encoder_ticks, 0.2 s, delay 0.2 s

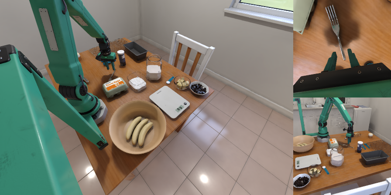R joints -41 19 123 38 0, 277 245 812, 0 0 -100, -67 75 0, 35. Camera 29 -463 1330, 41 47 -79, 76 -65 0
1577,2263,3449,2479,2045,35

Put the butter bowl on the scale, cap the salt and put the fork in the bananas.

1579,2288,3462,2441,2033,35
